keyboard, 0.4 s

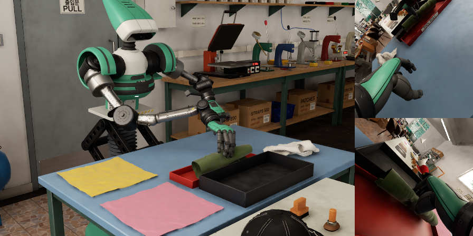R 182 487 1442, 5 90 -43, 54 -38 -75, 13, tips 15 26 125, 22 54 126, 4 54 127, -12 61 121, -28 49 109. L 157 501 1835, 0 100 -2, -44 1 90, 60, tips 15 -9 124, 24 -84 125, 6 -84 125, -10 -40 66, -21 -39 59. Base. Camera 555, 0 23 97, 100 1 0

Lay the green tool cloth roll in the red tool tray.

R> a2 f6 w2 i1 e1 j1 x12
